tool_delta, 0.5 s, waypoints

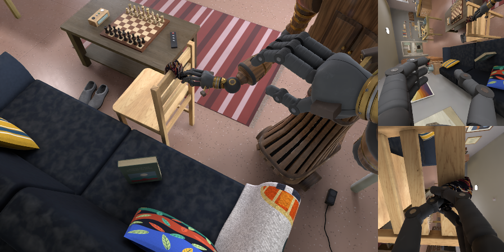R -37 982 857, -95 7 29, -7 -100 2, 0, tips 0 -2 142, 23 -11 140, 0 13 150, -23 -7 143. L 134 342 304, -63 43 65, 30 90 -31, 55, tips 0 37 145, 23 -35 147, 0 -36 147, -23 -35 147. Camera 1688, -1 86 51, 100 2 0

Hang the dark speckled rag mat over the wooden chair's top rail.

R499500499500500500547t500464502i500542506m500519496r500538503 L501500501500500500501t500501500i500500500m500500500r500500500
